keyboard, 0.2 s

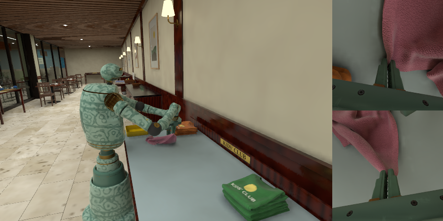R 43 529 1483, -7 97 23, 92 -3 40, 4. L 3 643 1673, -6 100 -1, -96 -6 -26, 4. Base. Camera 659, -1 23 97, 100 3 0

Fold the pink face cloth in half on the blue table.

R> a1 r2 k1 e1 z2 L> r13 s1 x4
